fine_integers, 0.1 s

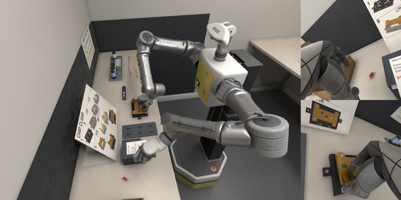R 523 -6 54, 0 0 -100, 79 -61 0, 16, tips 15 28 134, 17 73 135, 7 47 80, -11 43 71. L 565 420 143, 32 11 -94, -89 -32 -33, 34, tips 14 -16 125, 16 -86 127, 7 -47 80, -11 -43 71. Base. Camera 571 818 891, -9 -73 -67, -99 14 -2
52306,-612,5369,-28164,-13838,24,1588,1491,2813,13372,1657,7347,13501,668,4697,7993,-1061,4350,7092,56484,41966,14251,-23334,16352,-2836,3401,1374,-1620,12541,1607,-8558,12654,663,-4724,8001,-1060,-4315,7082,0,0,0

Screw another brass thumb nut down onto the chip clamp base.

52283,-658,5383,-23902,-20347,73,1620,1548,2864,13375,1641,7220,13495,660,4726,8007,-1060,4357,7079,56499,41960,14254,-23336,16345,-2845,3410,1338,-1547,12547,1632,-8529,12605,665,-4724,8011,-1062,-4325,7041,2,9,2
